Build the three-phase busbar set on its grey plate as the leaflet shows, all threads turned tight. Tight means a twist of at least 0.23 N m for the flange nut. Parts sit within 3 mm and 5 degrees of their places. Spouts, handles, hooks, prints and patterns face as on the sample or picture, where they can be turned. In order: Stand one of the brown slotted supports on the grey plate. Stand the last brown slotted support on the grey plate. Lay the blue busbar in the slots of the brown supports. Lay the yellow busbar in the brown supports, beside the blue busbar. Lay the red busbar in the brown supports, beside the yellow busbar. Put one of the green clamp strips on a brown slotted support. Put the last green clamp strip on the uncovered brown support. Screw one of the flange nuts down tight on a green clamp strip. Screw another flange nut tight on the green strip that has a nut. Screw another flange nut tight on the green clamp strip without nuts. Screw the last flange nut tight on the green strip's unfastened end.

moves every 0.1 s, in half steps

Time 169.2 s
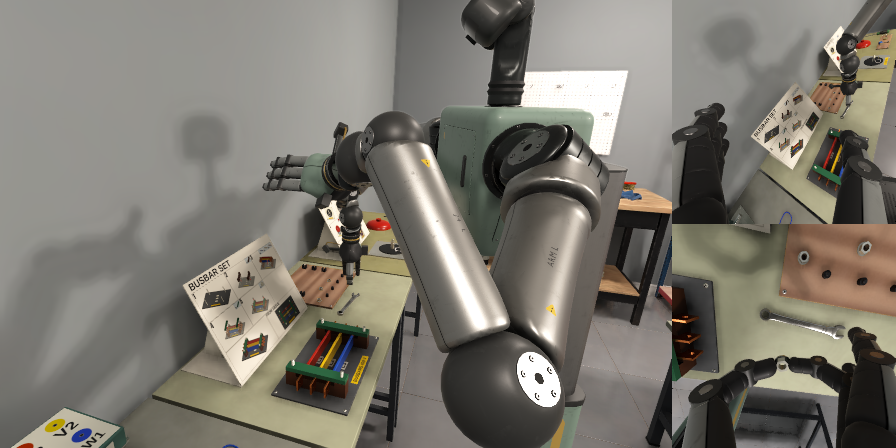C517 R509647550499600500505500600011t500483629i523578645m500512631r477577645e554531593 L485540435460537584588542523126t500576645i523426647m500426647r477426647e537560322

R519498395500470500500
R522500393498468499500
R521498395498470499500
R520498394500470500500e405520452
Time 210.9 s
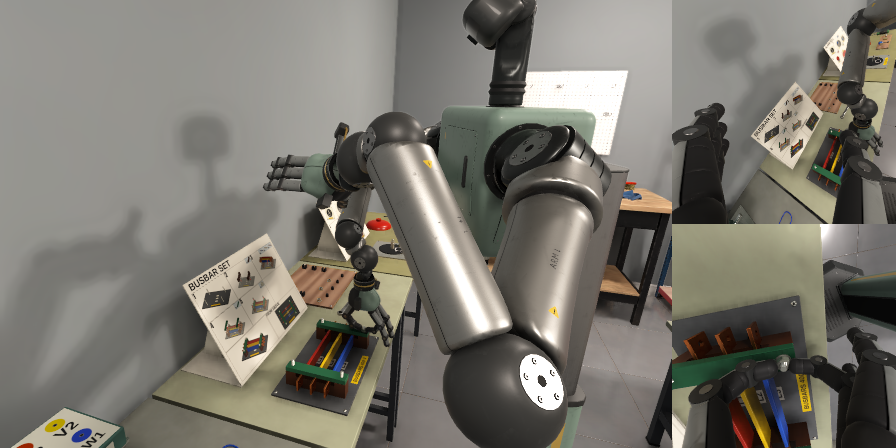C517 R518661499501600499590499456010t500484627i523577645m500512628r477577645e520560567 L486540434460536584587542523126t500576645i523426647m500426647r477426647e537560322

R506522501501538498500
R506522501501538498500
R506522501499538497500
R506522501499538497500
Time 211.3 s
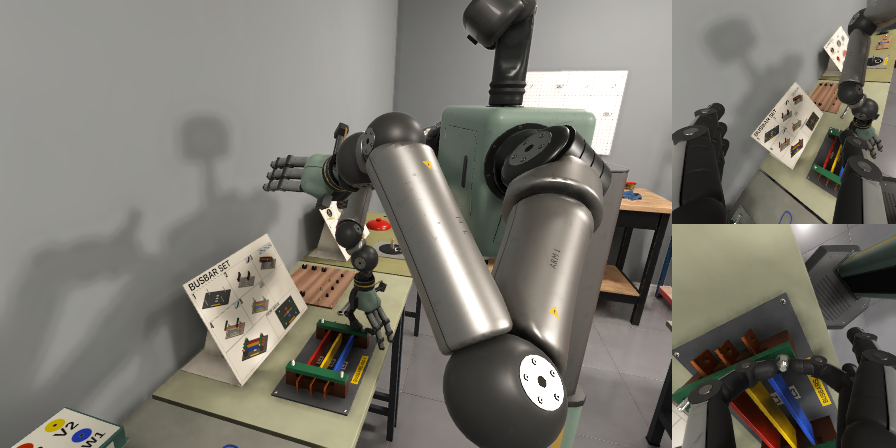C517 R518661499501600499575499434010t500484627i523577645m500512628r477577645e521560567 L485540434460536584588542523126t500576645i523426647m500426647r477426647e537560322

R506522501501540498500
R508522502501540498500t500519489m500472481
R508520502499538497500
R511520502498534496500
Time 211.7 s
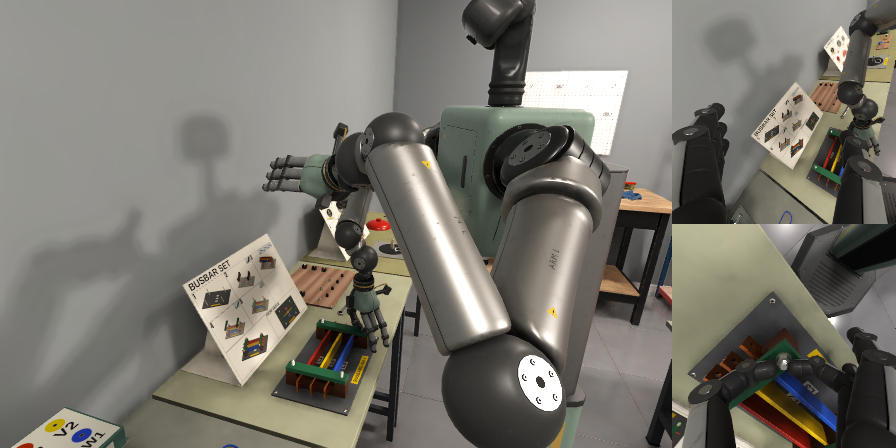C517 R517661498500600499555500416007t500485626i523577645m500510627r477577645e522562568 L485540434460536584588542523126t500576645i523426647m500426647r477426647e537560322

R512520503498522496500t500518490m500474483
R512520503499510497500
hold
hold
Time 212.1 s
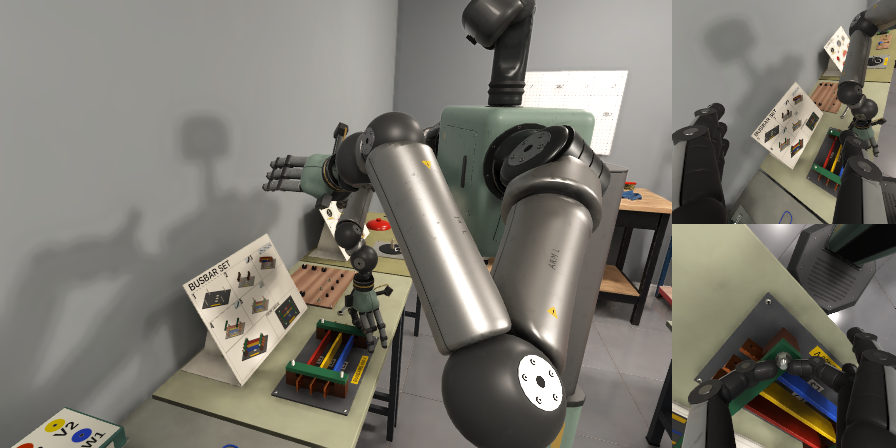C517 R517661498500600499550500413008t500485626i523577645m500510627r477577645e522562568 L485540434460536584588542523126t500576645i523426647m500426647r477426647e537560322

R512516503498502496500t500514493m500479488
R512512503t500505498m500492497
R512508503t500499500m500499500
R512502503m500501500
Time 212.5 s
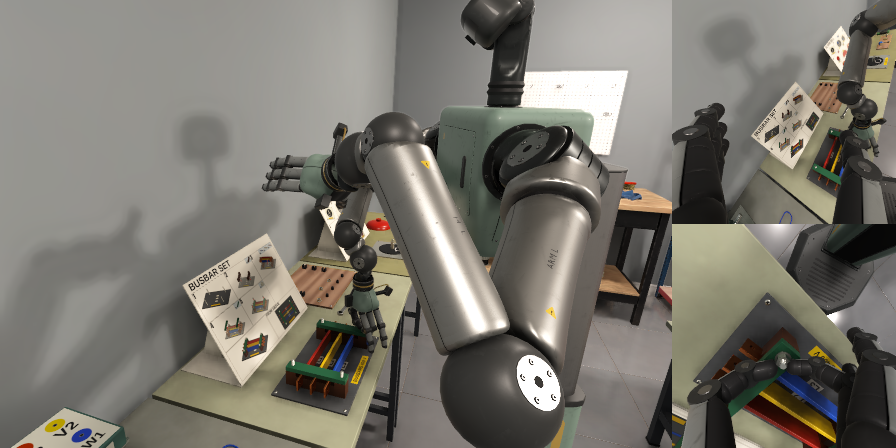C517 R517661498501600499550499413009t500484626i523577645m500510628r477577645e522562568 L485540434460536584588542523126t500576645i523426647m500426647r477426647e537560322

R512498503t500499500
R510494503t500499500m500501500
Rt500496500i500502499m500504500r500502499
R511494502m500505499
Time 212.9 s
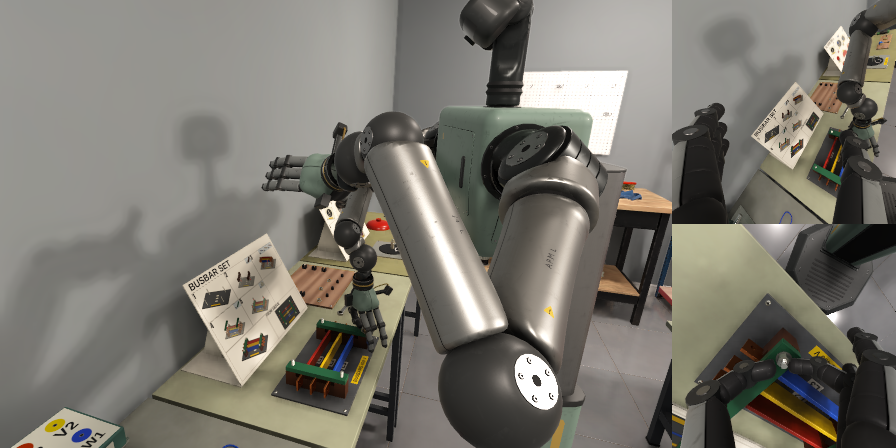C517 R517661499501600499549498413012t500482626i523578645m500512629r477578644e523562568 L485540435460537584588542523126t500576645i523426647m500426647r477426647e537560322

Rm500505498
Rm500505498
Rm500505498
Rm500505498
R503498499500500500500 Le485530526
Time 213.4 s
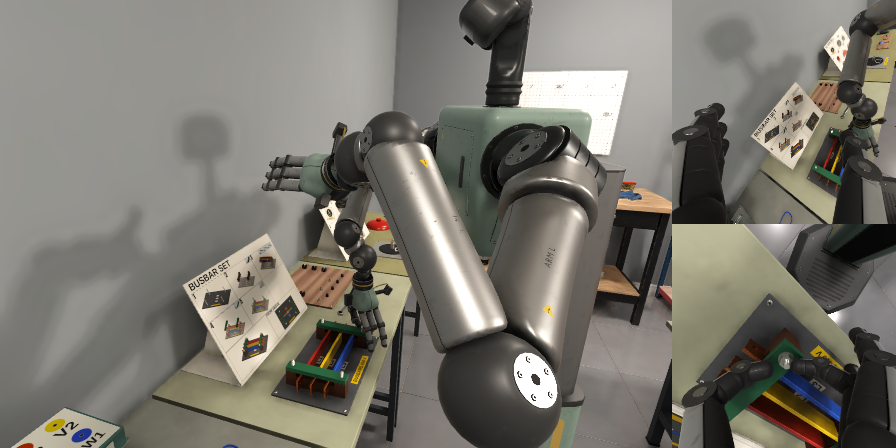C517 R516661499500600499549499413017t500480626i523579644m500514628r477579644e523562568 L485540435460537584588542523126t500576645i523426647m500426647r477426647e537560322

hold
Rm500504499
hold
R503498499500500500500
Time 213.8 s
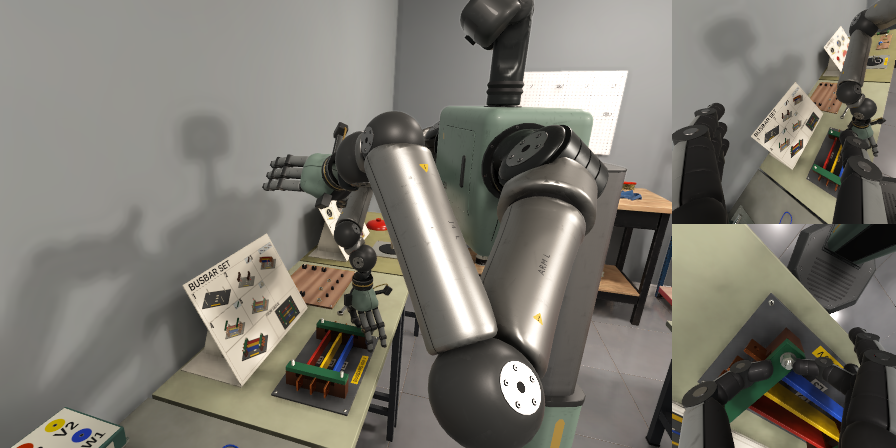C517 R516661500500600499548499412019t500480626i523579644m500517627r477579644e523562568 L485540435460537584588542523126t500576645i523426647m500426647r477426647e535563325

Rt500500501m500502500
hold
hold
R503498499500500500500m500500501
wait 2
Rm500499500
R502500501
Rt500495502i500510495m500505502r500510495
Rt500494503i500514492m500507503r500516491
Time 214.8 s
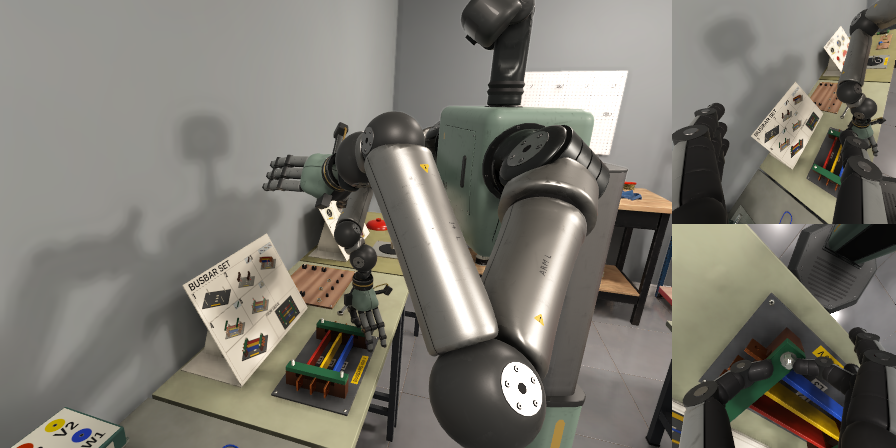C517 R516661500500600499548500412019t500480627i523580644m500517628r477581643e523562568 L485540434460536584588542523126t500576645i523426647m500426647r477426647e535563325

Rt500493503i500517490m500509503
Rt500494503i500515490m500510504r500514490
Ri500511492m500510504
Rt500495503i500506495m500511504r500507495
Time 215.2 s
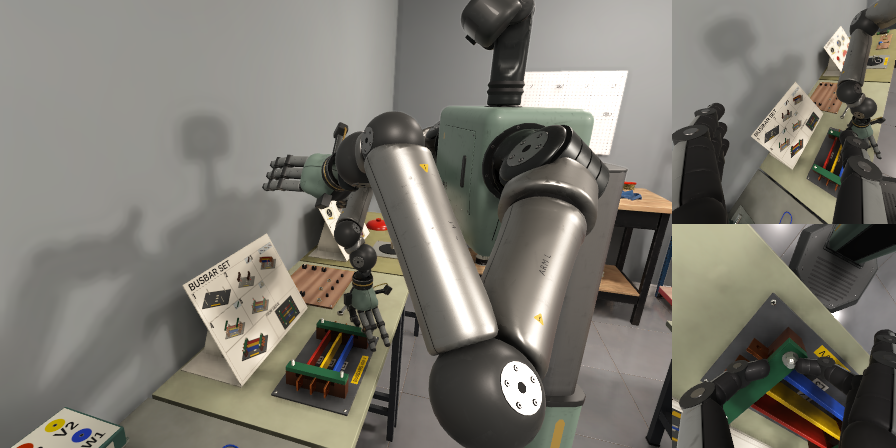C517 R516661500499600500548500412025t500476628i523600632m500519628r477598633e523561569 L485540435460537584588542523126t500576645i523426647m500426647r477426647e535563325

Rt500495503m500512504r500504497
Ri500502498m500512505r500502498
Rt500496503i500503497m500513505
Rm500513505r500503498
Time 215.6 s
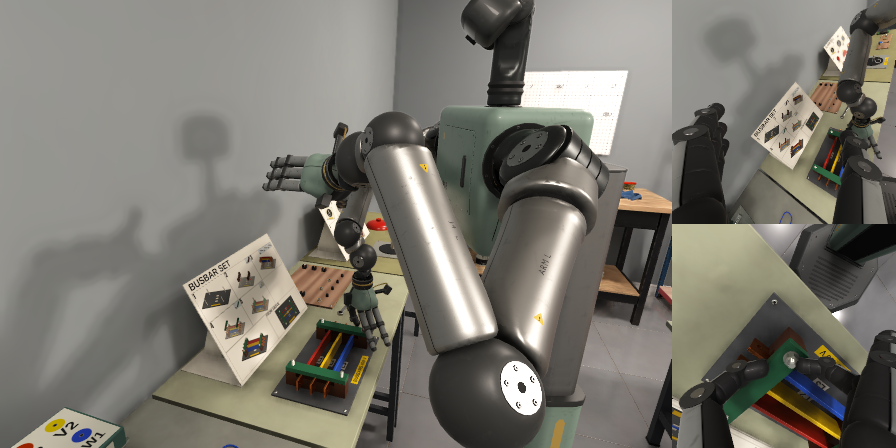C517 R516661500499600500548500412027t500475628i523600632m500520629r477599632e523561569 L485540435460537584588542523126t500576645i523426647m500426647r477426647e535563325

Rt500496504m500514506r500502498
Ri500504497m500515506r500504496
Rr500502498
R510500490496492495500t500502501i500502498m500506503
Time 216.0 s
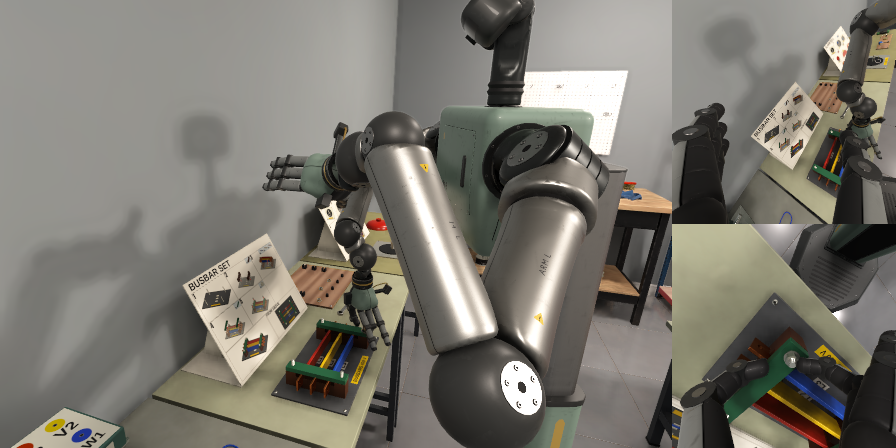C517 R516660501499600500548500412027t500475629i523602630m500520629r477602629e523561569 L485540435460537584588542523126t500576645i523426647m500426647r477426647e535563325

R523494481492478491500t500504499i500499500m500497500r500499501
R533490475490456490500t500510496i500495505m500488494r500495504
R530490480490426490500t500514493i500494505m500484489r500494505
R514492492493408496500t500501501i500502499m500505502r500501499
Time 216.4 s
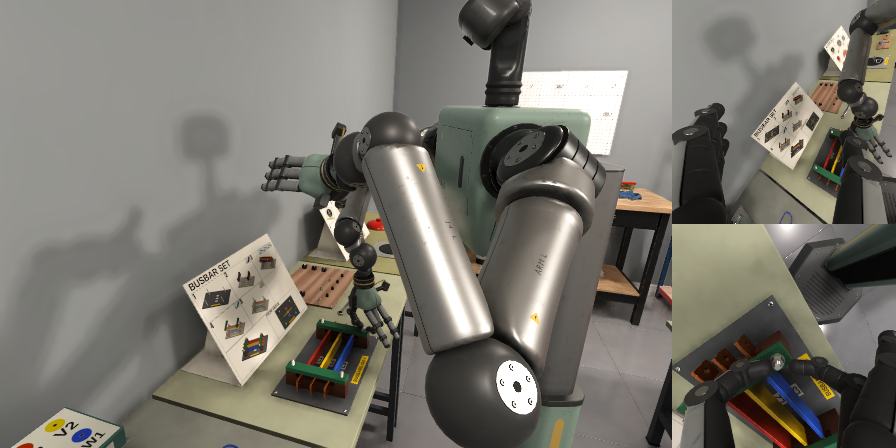C517 R519659498505600496574493433013t500479628i523599632m500510625r477599632e522560569 L485540435460537584588542523126t500576645i523426647m500426647r477426647e535563325

R508498493495402497500
R507498492495398497500m500513507e473494480
R505500496496400500500e474492481
R504502498496400502500
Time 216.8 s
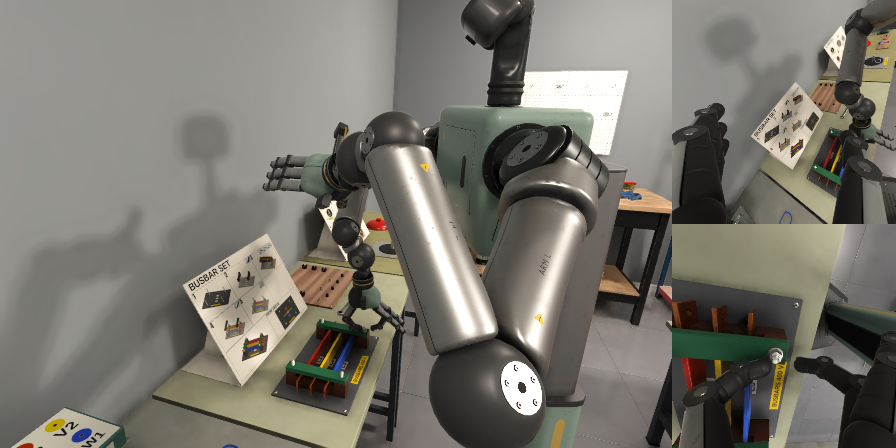C517 R520659497509600499600491501023t500478630i523602629m500519630r477602629e518559565 L485540435460537584588542523126t500576645i523426647m500426647r477426647e535563325

R504500500496402502500
R503498502496412502500
R502498501495438504500
R502500501496464502500
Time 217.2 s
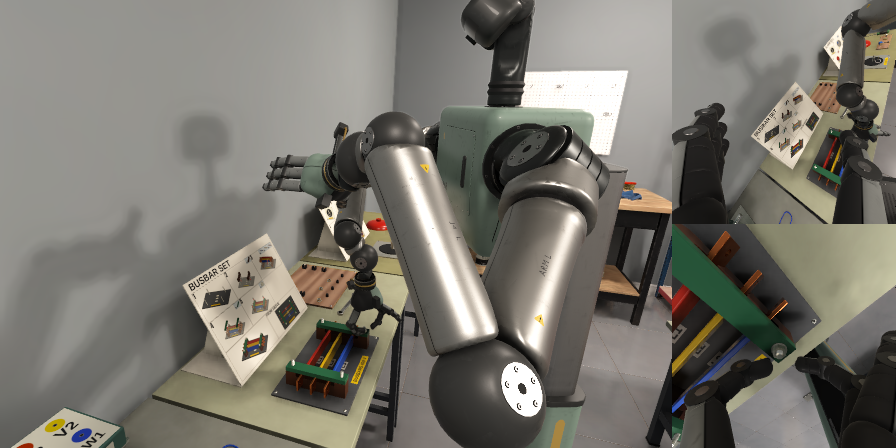C517 R520659497506600501581495559022t500479629i523602629m500519630r477602629e515558563 L485540434460536584588542523126t500576645i523426647m500426647r477426647e535563325

R501500503499486502500
hold
hold
hold
R497500505501504503500
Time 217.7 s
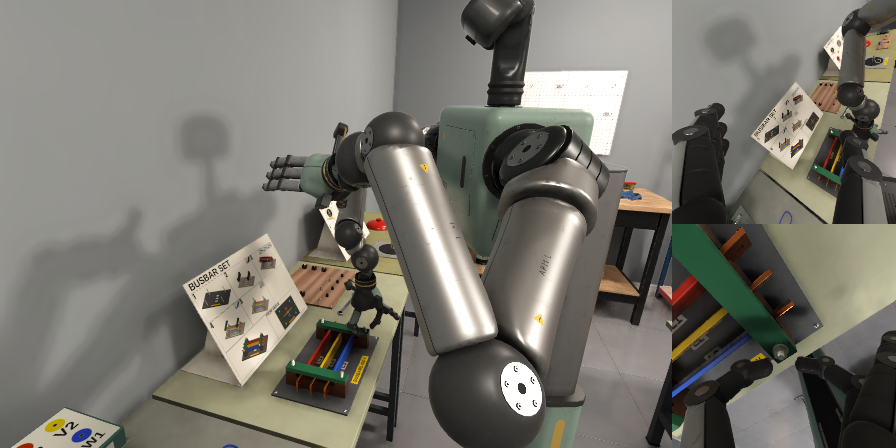C517 R520659497505600501577495564022t500479629i523602629m500519630r477602629e516558564 L485540434460537584588542523126t500576645i523426647m500426647r477426647e535563325

R492502509500508504500
R491502508499508506500
R492500507500506504500
R497500505501504503500
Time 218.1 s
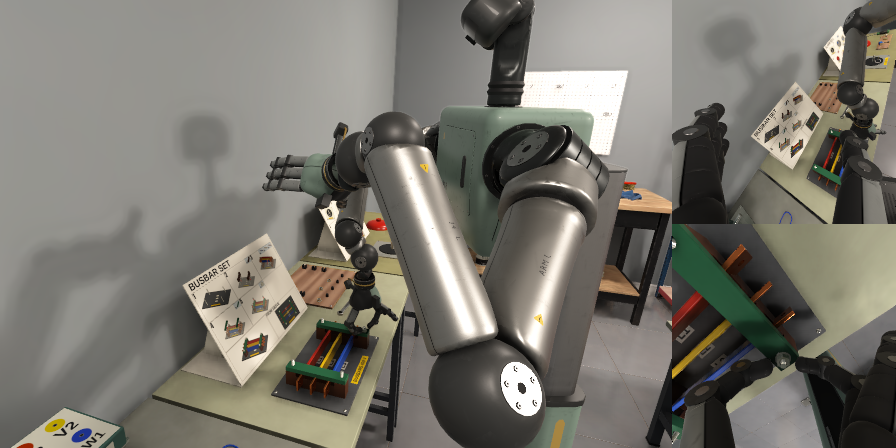C517 R518660499502600501580498560022t500479629i523602629m500519630r477602629e517558566 L485540435460537584588542523126t500576645i523426647m500426647r477426647e535563325

R499500502
hold
hold
R502498501500496500500t500503500m500498500
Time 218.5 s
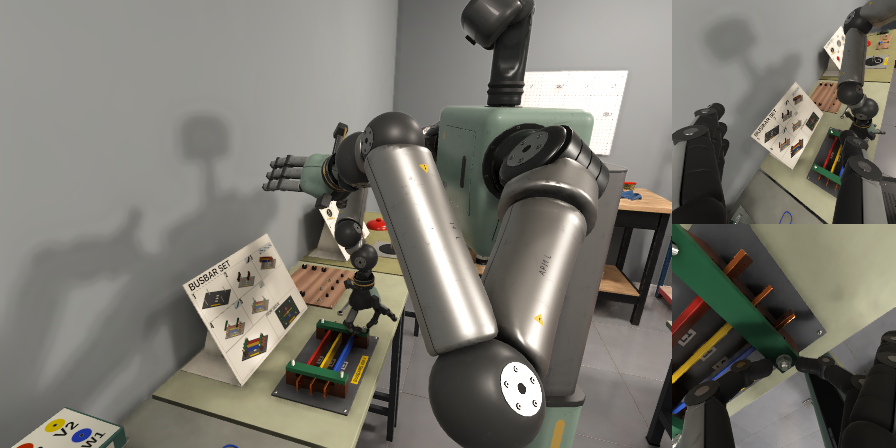C517 R518660499501600501580498560022t500479629i523602629m500519630r477602629e517558566 L485540434460537584588542523126t500576645i523426647m500426647r477426647e535563325

R502498501500494500500t500506500m500495500
Rt500506500
Rm500495500
Rt500503500m500495500
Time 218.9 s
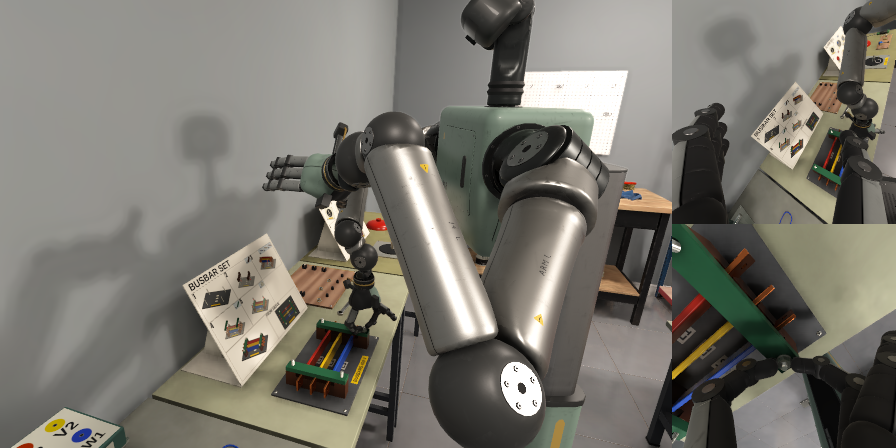C517 R518660499501600501579498561012t500485629i523602629m500514631r477602629e517558566 L485540435460537584588542523126t500576645i523426647m500426647r477426647e535563325

Rt500503500m500495500
Rt500503500m500495500
Rt500499499m500499499
R502500501500502500500t500506496i500498501m500488493r500498502
R502502501t500512490i500495504m500478484r500495504
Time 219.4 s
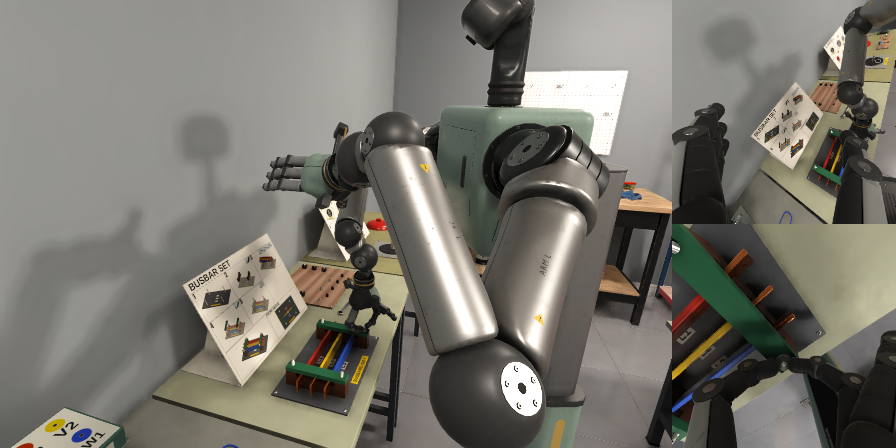C517 R518660499502600501579498561007t500486629i523601630m500511630r477602630e517558566 L485540435460537584588542523126t500576645i523426647m500426647r477426647e535563325

R500502500500504500500t500517488i500494505m500473479r500494505
R500502500499506502500i500494505m500474480r500494505
R500500500499512502500t500518488i500494505m500472479r500494505
R500500500502516501500i500493505r500493505
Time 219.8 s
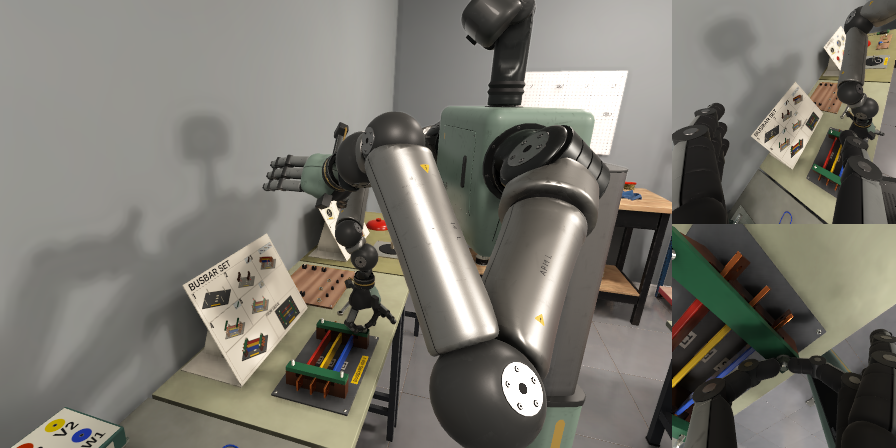C517 R518660499501600501583499556007t500487629i523594636m500511630r477595636e518558566 L485540434460536584588542523126t500576645i523426647m500426647r477426647e535563325

R500502500502520501500i500493505m500472478r500493505
R500502500500520500500i500493504r500493504
Ri500493504m500471478r500493504
R500502500500506500500i500494504r500493504
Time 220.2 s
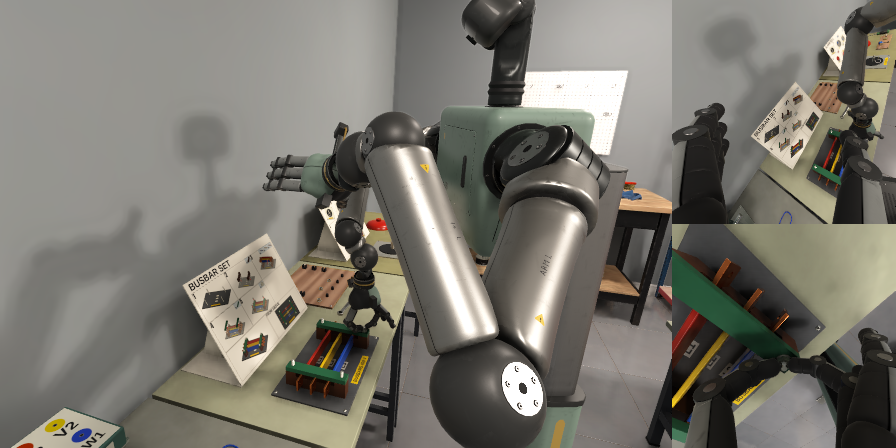C517 R518660499501600501588499548007t500487629i523586641m500512630r477586641e518558566 L485540435460536584588542523126t500576645i523426647m500426647r477426647e535563325

Ri500493504r500493504
Rr500493503
Ri500498501
R502508501500506500500i500499500e496498495
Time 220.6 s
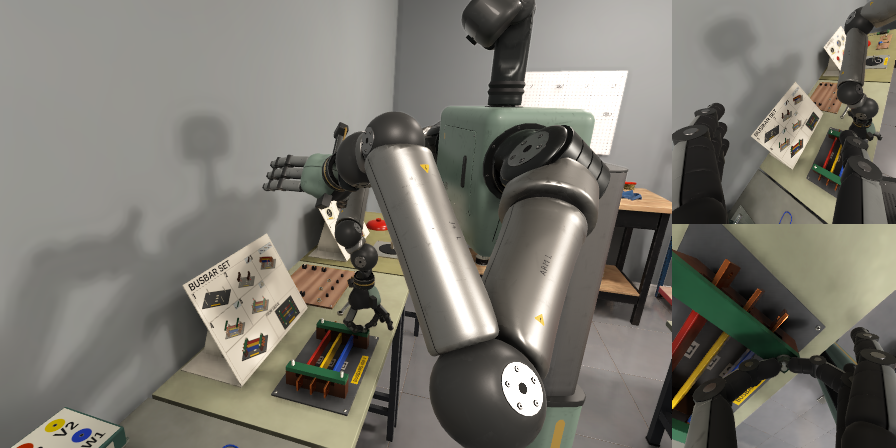C517 R518660499501600501588498547007t500487629i523581644m500512630r477579644e518558566 L485540435460536584588542523126t500576645i523426647m500426647r477426647e535563325

R502514501500510500500
R502518501500514500500
R502522501500520500500i500498501r500499501
R502524501500528500500
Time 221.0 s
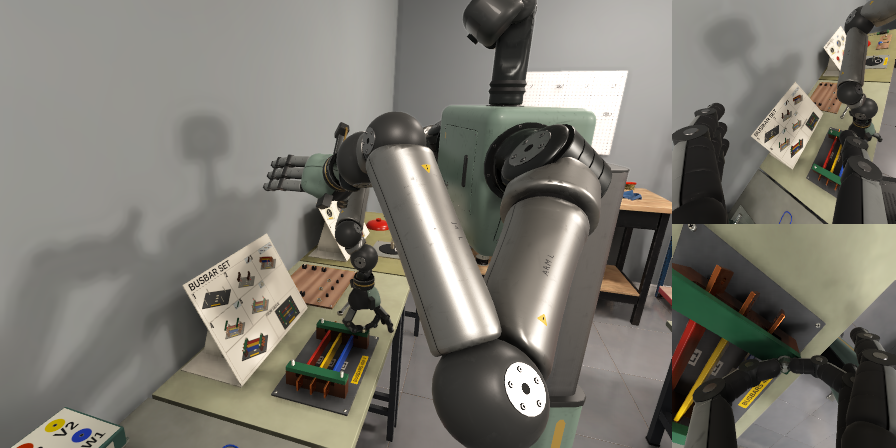C517 R518660499501600500593499537008t500487627i523580644m500513629r477578645e518558566 L486540434460536584587542523126t500576645i523426647m500426647r477426647e535563325

R502522501500536500500
R503520499500540500500
R503520499503538499500
R503520499501538498500
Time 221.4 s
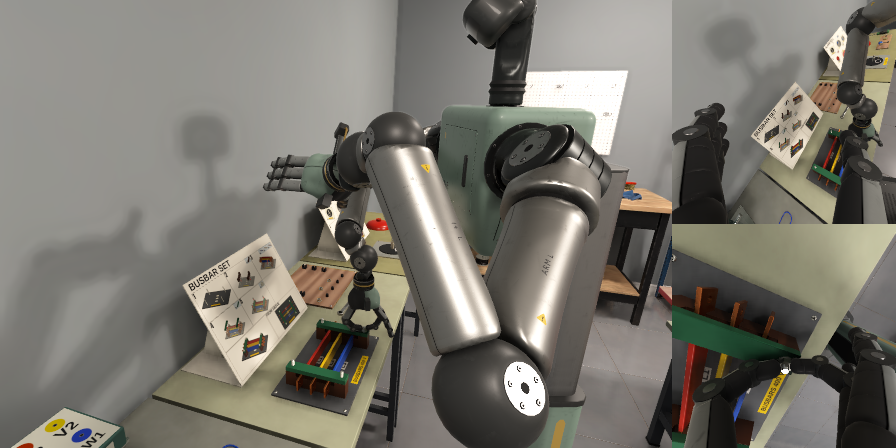C517 R517661499501600500599499512008t500488627i523579645m500514629r477577645e519559567 L485540435460536584587542523126t500576645i523426647m500426647r477426647e535563325

R503520499500540500500
R503520499500540500500
R503520499500538500500
R504518500501524498500
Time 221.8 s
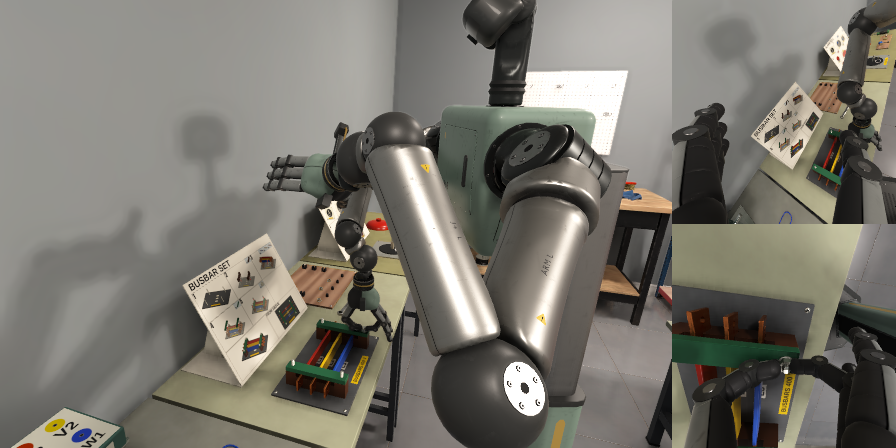C517 R517661499501600499599499487007t500488626i523579645m500513628r477577645e521560568 L485540434460536584588542523126t500576645i523426647m500426647r477426647e535563325

Rt500516491i500499500m500471481
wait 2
R504514500t500508496m500483492
R504510500t500500499i500501500m500499500
R503506499t500499500
R503500499m500500501
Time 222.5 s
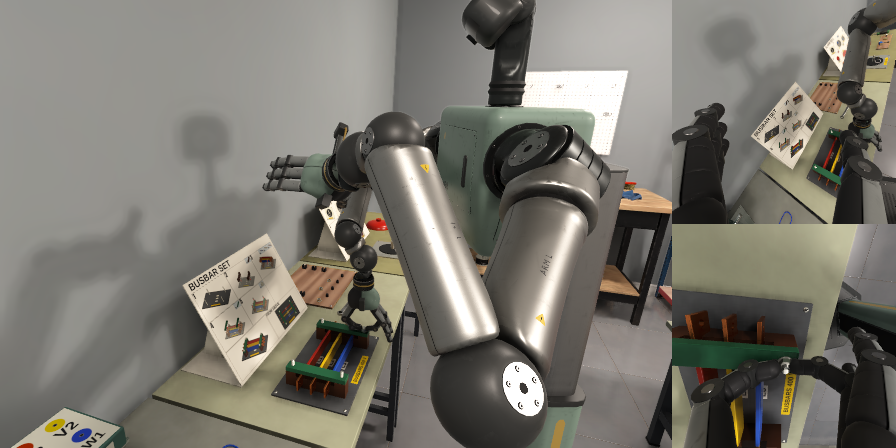C517 R517661499502600499599498486008t500487625i523578645m500513628r477577645e521560567 L485540434460536584588542523126t500576645i523426647m500426647r477426647e535563325

R503494499t500499501m500501501
R503492499t500498501
R503492499t500495501m500504500
R504492498t500496500
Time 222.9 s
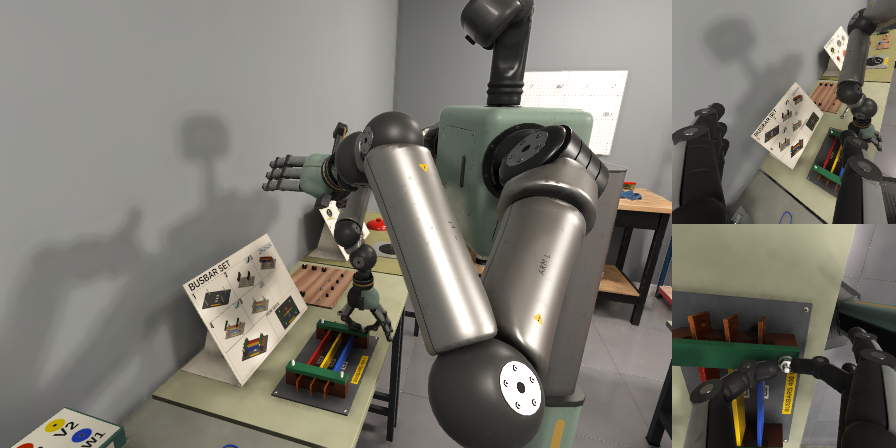C517 R517660499502600500599498485011t500485626i523579645m500514630r477577645e521560567 L485540435460537584588542523126t500576645i523426647m500426647r477426647e535563325

R505492499500500500500m500504499
Rm500504498
hold
Rt500499501i500508496m500501500r500508496
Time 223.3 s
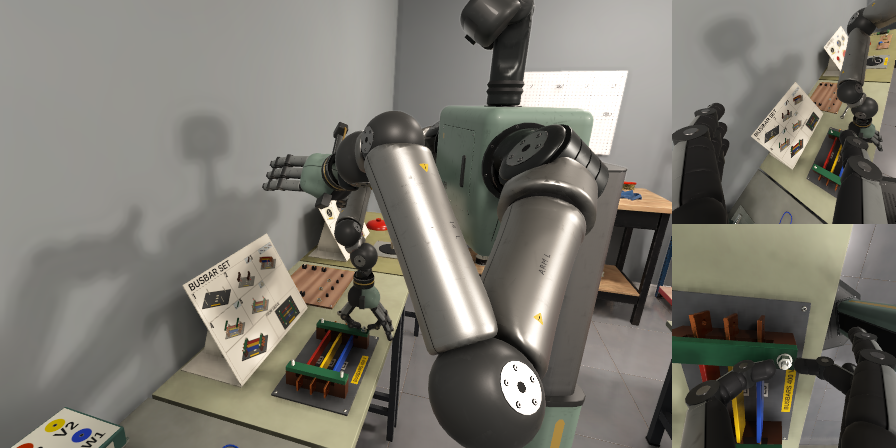C517 R518659499502600500599498485018t500482626i523579645m500518628r477577645e521560568 L485540435460537584588542523126t500576645i523426647m500426647r477426647e535563325

R500498500t500498502i500514492m500501502r500514492
R499480502t500497502i500514492r500514492
R499458502i500513491r500513491
R500448504500498500500t500498501i500511492r500512492e487470506
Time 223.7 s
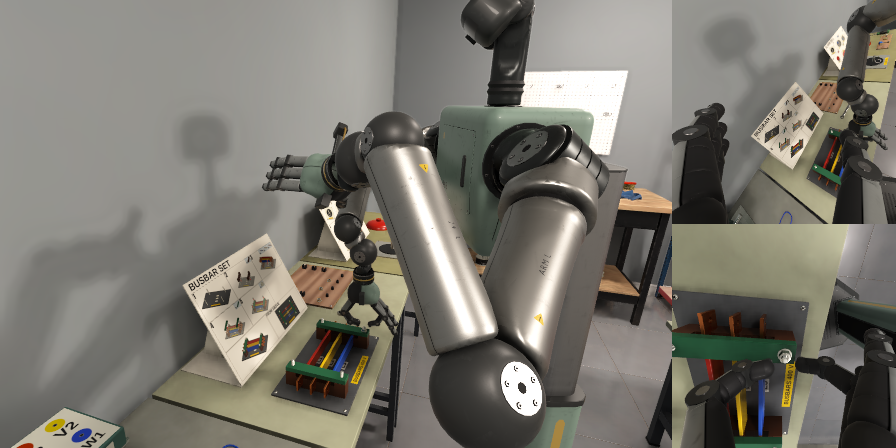C517 R517655499502600500599498485021t500480628i523593637m500519630r477591638e520558568 L485540435460537584588542523126t500576645i523426647m500426647r477426647e535563325

R500450512500496500500t500498501i500509492r500509493e488460509
R493458533500488500500r500507495e507456527
R487468555500480500500r500503497
R481478577500472500500m500501500r500504496
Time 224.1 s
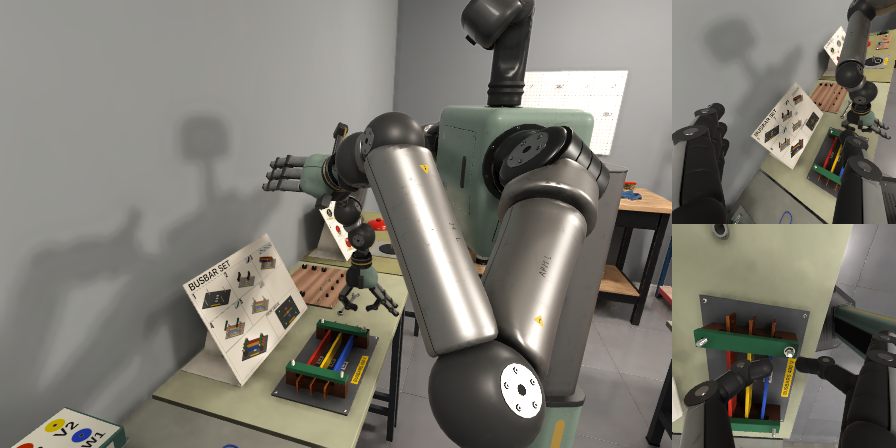C517 R516646506501600500600499494023t500479629i523598633m500519630r477600632e522549574 L485540434460536584588542523126t500576645i523426647m500426647r477426647e535563325

R478486591497468501500i500502498r500503497
R476492597497466501500i500505496r500504496
R475494599499464502500r500504496
R475496596500464500500
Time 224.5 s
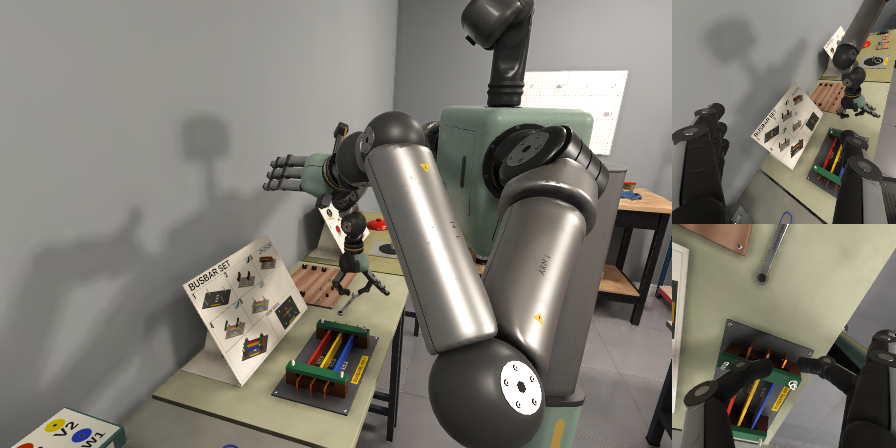C517 R510644527501600499598499519024t500479629i523599632m500520630r477600632e538540586 L485540435460537584588542523126t500576645i523426647m500426647r477426647e535563325

R476498597500464500500
R476500597499464502500
R476500597499464502500
R476498597499464502500
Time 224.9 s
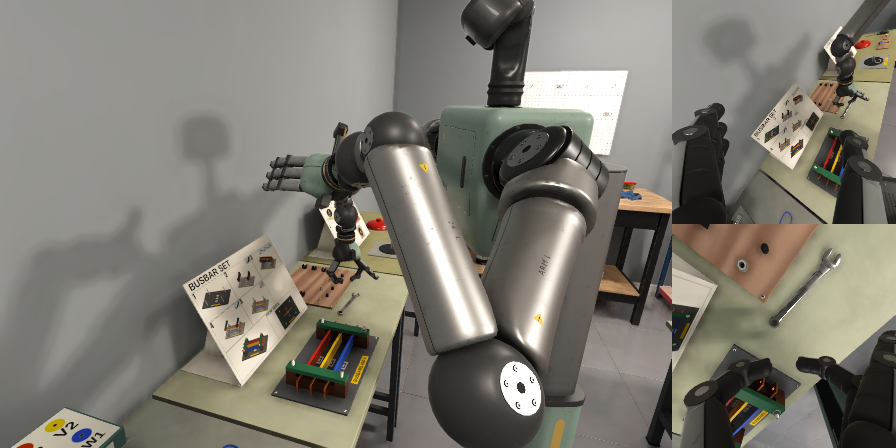C517 R505644548501600499590499544024t500479629i523602630m500520630r477600632e550534591 L485540435460537584588542523126t500576645i523426647m500426647r477426647e535563325

R475498599501462503500
R475498596502462501500
R476498597500464500500
R476498597500464500500
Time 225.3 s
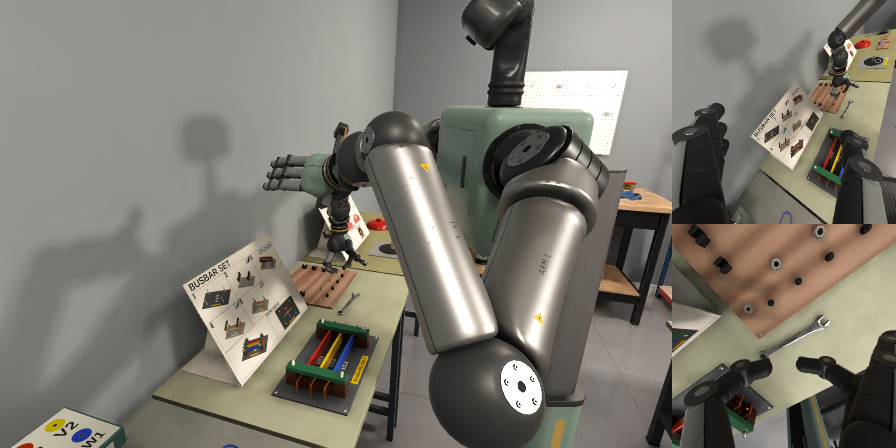C517 R499644569501600500575499567024t500479629i523602630m500520630r477600632e556532593 L485540435460537584588542523126t500576645i523426647m500426647r477426647e535563325

R476500597501464503500
R476506594501464503500
R477514595500464500500e478506494
R479528585500466500500e464510491
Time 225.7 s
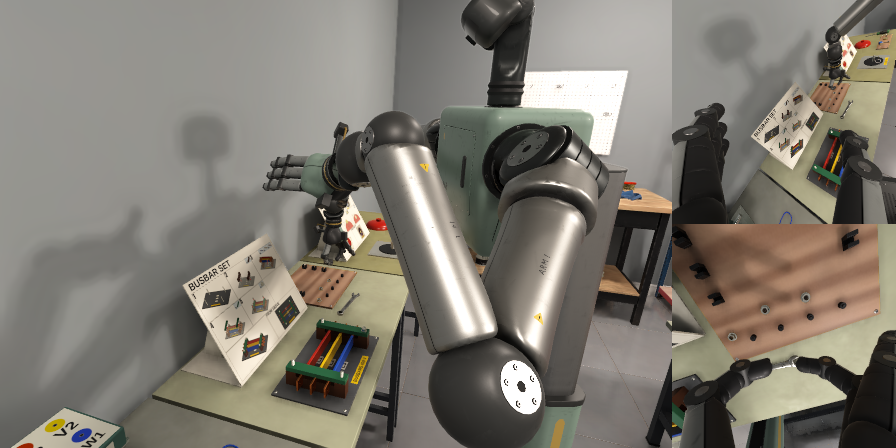C517 R493646591501600500554500584024t500479629i523602630m500520630r477600632e554532593 L485540435460537584588542523126t500576645i523426647m500426647r477426647e535563325

R479540576502470501500
R487552559502478501500
R492558542502484501500
R499552522502490501500
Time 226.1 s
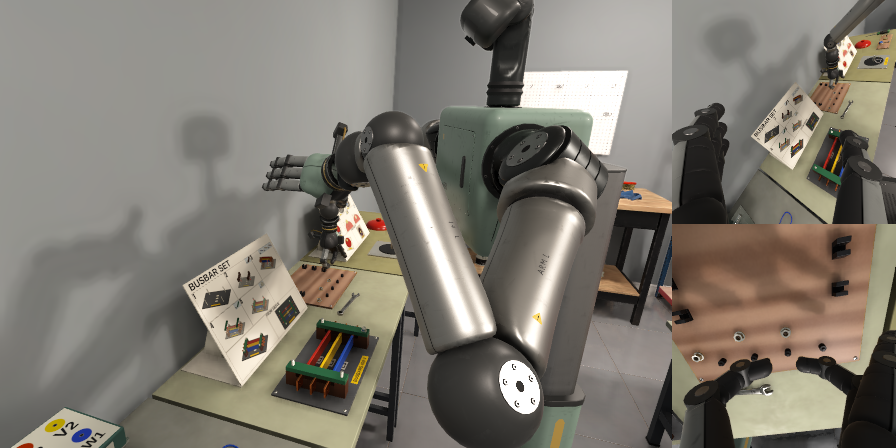C517 R489657604501600500538500592024t500479629i523602630m500520630r477600632e545537589 L485540435460537584588542523126t500576645i523426647m500426647r477426647e535563325

R502542508
R502530501
R501518498
hold
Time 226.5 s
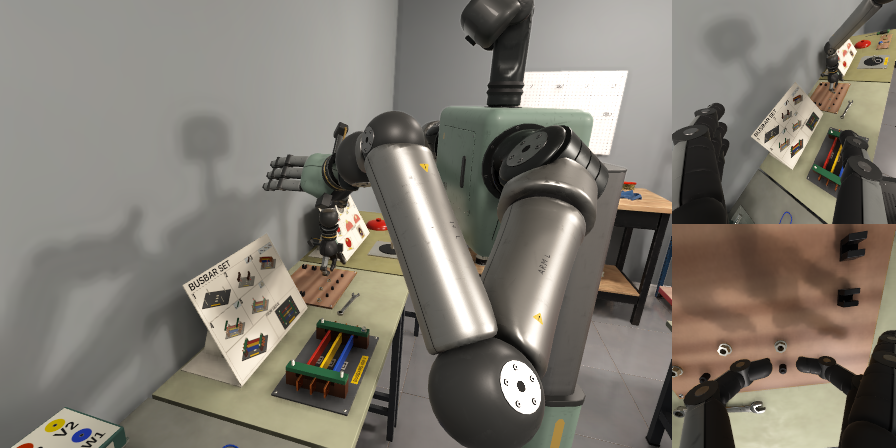C517 R489665606500600500537500593024t500479629i523602630m500520630r477600632e541542587 L485540435460537584588542523126t500576645i523426647m500426647r477426647e535563325

R504500498
hold
hold
hold
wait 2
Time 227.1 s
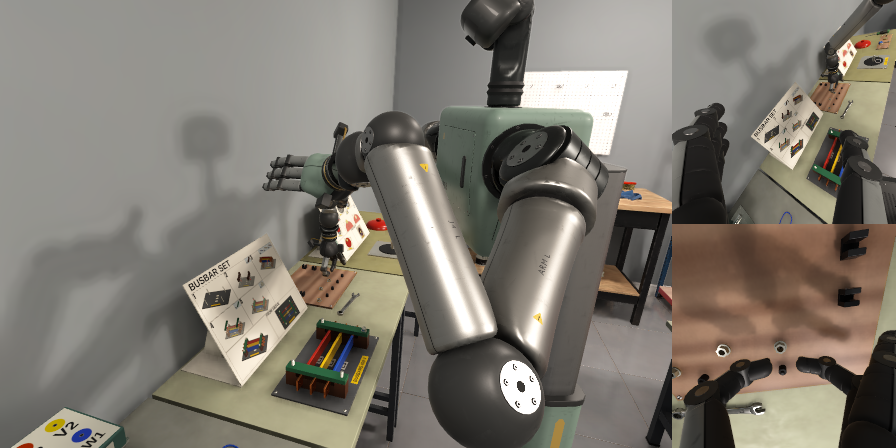C517 R489665606500600500537500593024t500479629i523602630m500520630r477600632e542542587 L485540435460537584588542523126t500576645i523426647m500426647r477426647e535563325

R500496496
hold
R502496497
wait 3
R502502497
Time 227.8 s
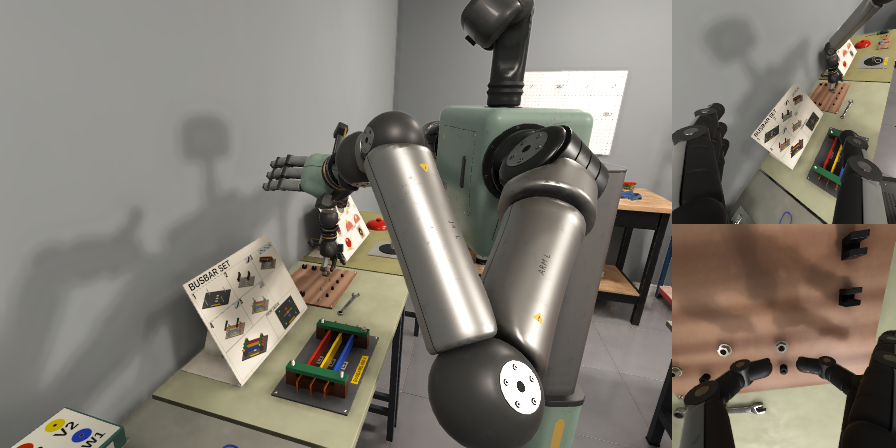C517 R489665605500600500537500593024t500479629i523602630m500520630r477600632e542542587 L485540435460537584588542523126t500576645i523426647m500426647r477426647e535563325

R502508497
R502510497
R502508497
R499508497501500503500
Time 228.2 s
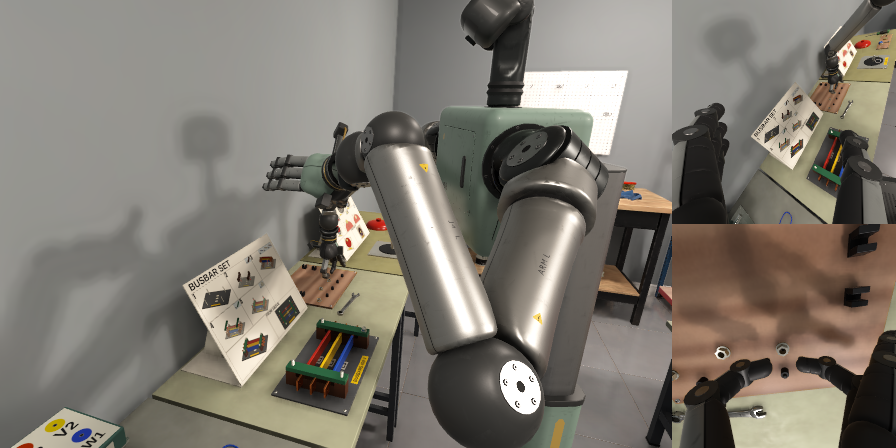C517 R489667605501600500537500593024t500479629i523602630m500520630r477600632e541543587 L485540435460537584588542523126t500576645i523426647m500426647r477426647e535563325

R501508498
R501508498
R502508497
R500510496
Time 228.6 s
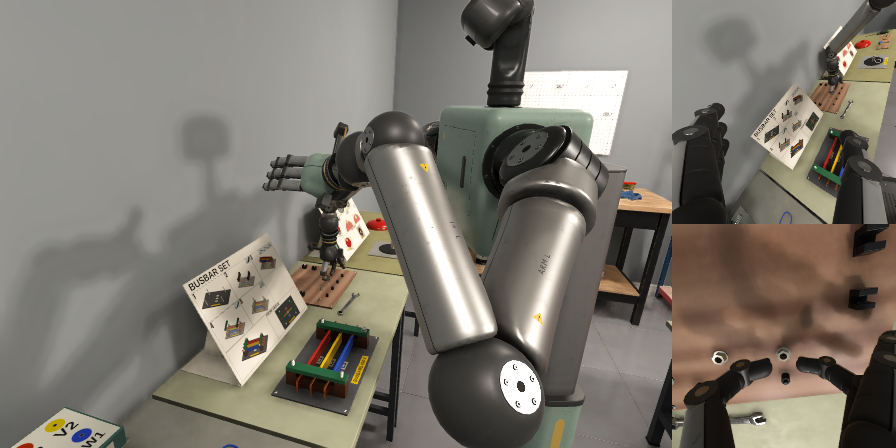C517 R489669605499600500537500593024t500479629i523602630m500520630r477600632e540544586 L485540435460537584588542523126t500576645i523426647m500426647r477426647e535563325

R502510497
R501508498
R503508499
R503508499
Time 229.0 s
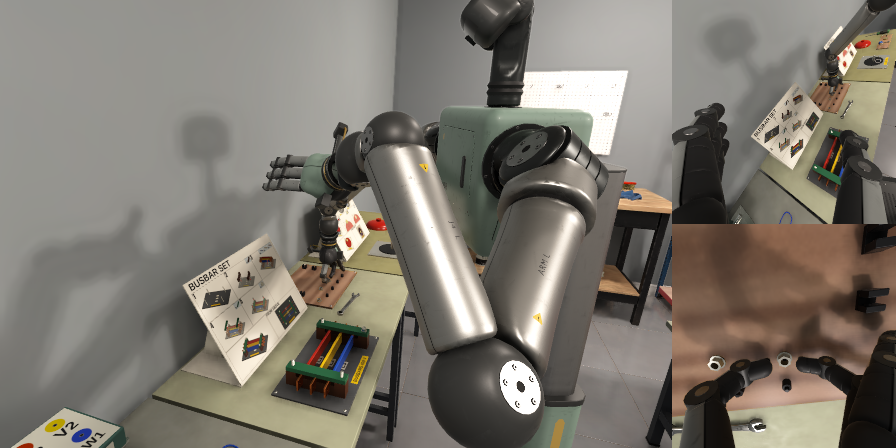C517 R489672605500600500537500593024t500479629i523602630m500520630r477600632e539546585 L485540435460537584588542523126t500576645i523426647m500426647r477426647e535563325

R503504499
R501502498
R502502497
R502502497
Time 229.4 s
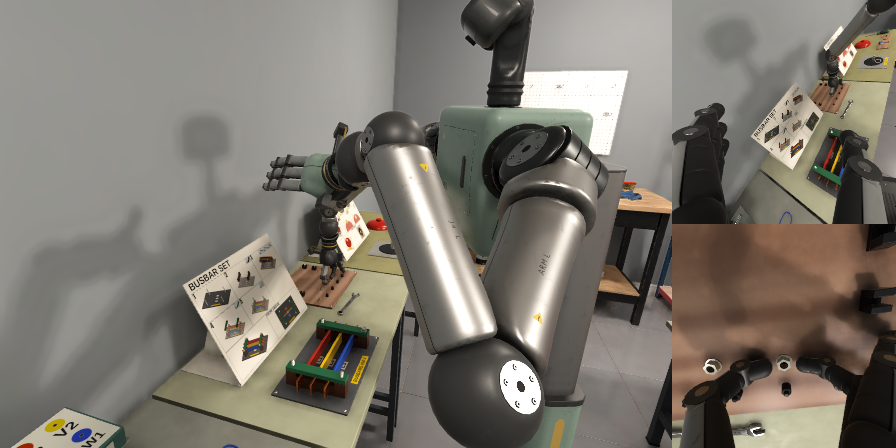C517 R489673605499600500537500593024t500479629i523602630m500520630r477600632e538547585 L485540435460537584588542523126t500576645i523426647m500426647r477426647e535563325

R501502498r500505495
R501498498r500506495
hold
R503498499r500503497
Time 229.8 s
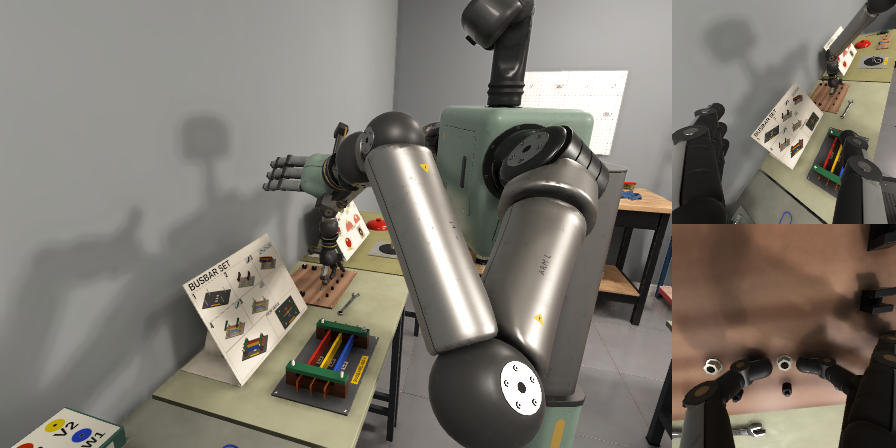C517 R489673605499600500537500593024t500479628i523602630m500520630r477603628e538547584 L485540435460537584588542523126t500576645i523426647m500426647r477426647e535563325

Rr500499501
hold
Rt500499501
Rt500500501
Rt500504501m500496501
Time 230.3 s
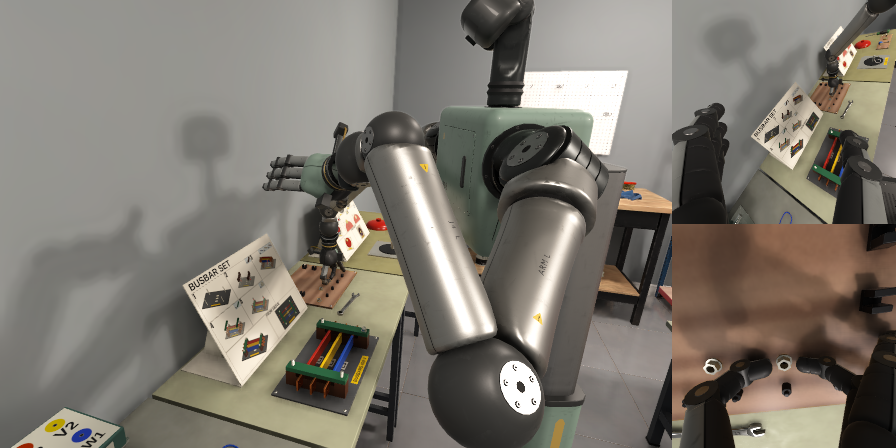C517 R489673605499600500537500593024t500479629i523602630m500520630r477603629e538547585 L485540435460537584588542523126t500576645i523426647m500426647r477426647e535563325

hold
Rt500504500m500495500
Rt500504500m500495500
Rm500495500
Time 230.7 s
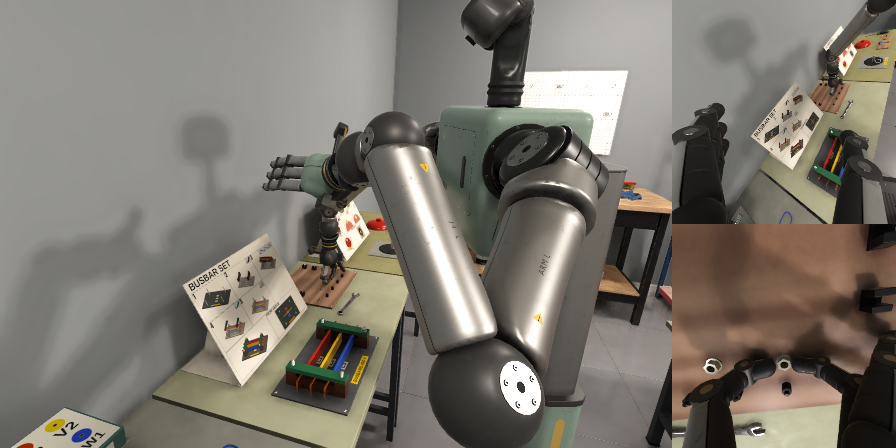C517 R489673605499600500537500593014t500483629i523602630m500515631r477603629e538547585 L485540435460537584588542523126t500576645i523426647m500426647r477426647e535563325

Rt500503500m500495500
Rt500503500m500495500
Rt500499499m500499499
Rt500501498i500499500m500496497r500499501
Rt500503497i500497503m500493495r500496504
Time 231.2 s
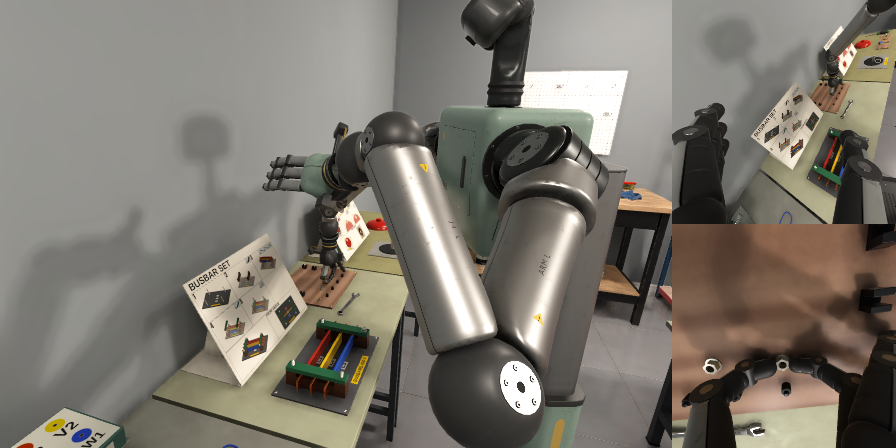C517 R489673605499600500537500593011t500483629i523600631m500512630r477602630e538547585 L485540435460537584588542523126t500576645i523426647m500426647r477426647e535563325

Rt500504498i500493505m500492496r500492506
Ri500493506r500492506
Rt500505498m500492496r500494505
Ri500494505r500494505
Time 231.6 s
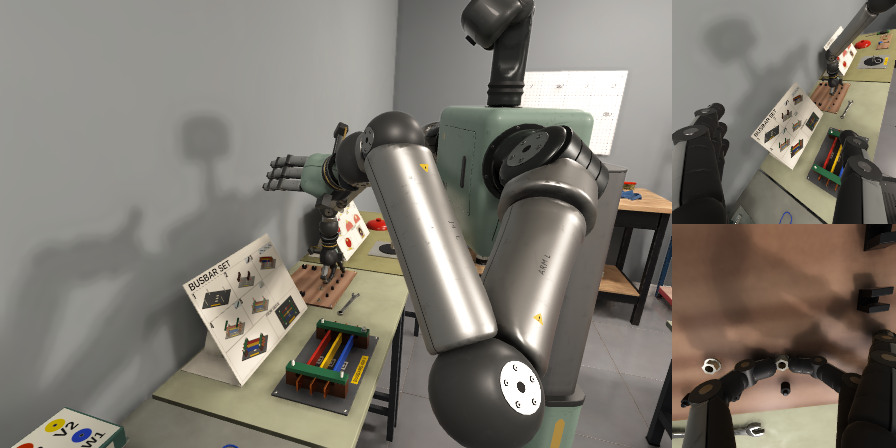C517 R489673605500600501537499593011t500483629i523597634m500512630r477597634e538547585 L485540435460537584588542523126t500576645i523426647m500426647r477426647e535563325

Rt500506497i500494505m500492496r500493505
Ri500493505
Ri500493505r500493505
R500488496
